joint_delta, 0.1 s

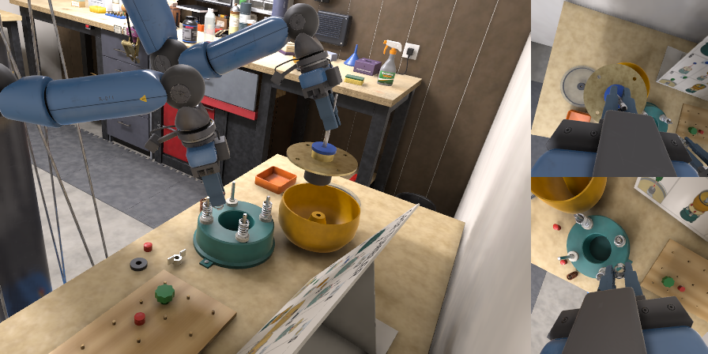R joints -35 17 86 1 -84 -3, 515 97 159, 25 20 -95, 62 -79 0, 21. L joints 17 21 100 6 -92 -11, 628 356 279, 49 3 -87, 7 -100 0, 10. Torso joints 845. Camera 904 -464 572, -40 79 -47, 85 51 12

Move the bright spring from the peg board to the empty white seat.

R441527471499508512480 L500499507500496500490
